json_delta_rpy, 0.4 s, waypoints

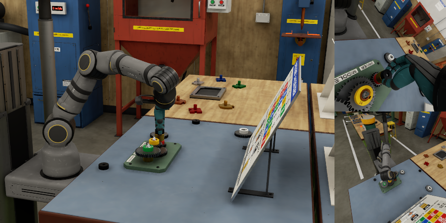R 426 -18 70, 0 1 -100, -29 96 0, 21, tips 12 23 104, 20 57 105, 5 56 104. Base. Camera 818 -1370 558, -25 92 -29, 96 27 1

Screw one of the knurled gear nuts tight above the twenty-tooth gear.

{"arm": {"position": {"x": -0.9, "y": 1.1, "z": -0.3}, "rotation": {"roll": -0.3, "pitch": 0.4, "yaw": -42.6}, "grip": 0.08, "thumb": {"thumb_x": 4.9, "thumb_y": 34.0, "thumb_z": -17.0}, "index": {"index_x": -2.5, "index_y": -17.5, "index_z": -6.2}, "middle": {"middle_x": -0.4, "middle_y": -13.8, "middle_z": -6.0}}, "base": {"forward": 0.1, "left": -0.1, "turn_left": 0.0}}
